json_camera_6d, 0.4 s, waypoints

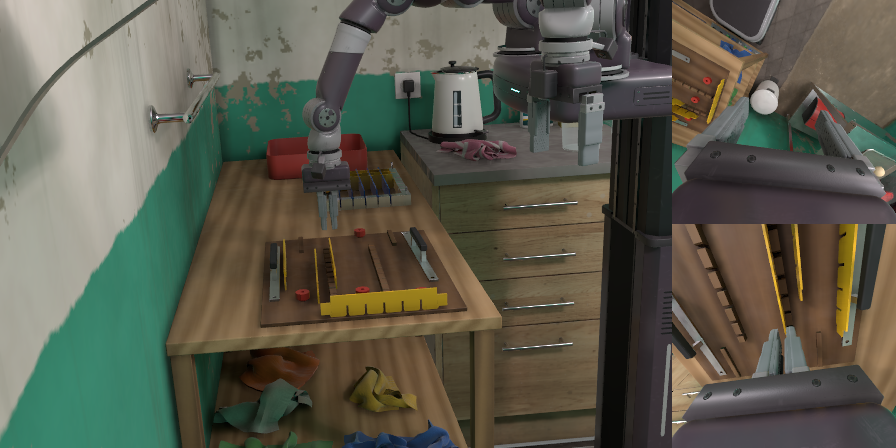R -14 -3 1631, 6 95 30, -100 8 -4, 10. L 321 -106 1114, 6 95 31, 41 25 -88, 94. Base. Camera 571, -6 -95 -30
{"right": {"position": [-0.014, -0.003, 1.631], "rotation": [0.060, 0.296, -0.953, -0.996, 0.077, -0.038], "gripper": 0.010}, "left": {"position": [0.321, -0.106, 1.114], "rotation": [0.911, -0.181, 0.371, 0.408, 0.254, -0.877], "gripper": 0.094}, "base": [0.000, 0.000, 0.000]}

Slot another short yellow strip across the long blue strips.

{"right": {"position": [-0.013, 0.029, 1.641], "rotation": [0.060, 0.296, -0.953, -0.996, 0.077, -0.039], "gripper": 0.010}, "left": {"position": [0.321, -0.105, 1.113], "rotation": [0.911, -0.181, 0.371, 0.408, 0.254, -0.877], "gripper": 0.094}, "base": [0.000, 0.000, 0.000]}
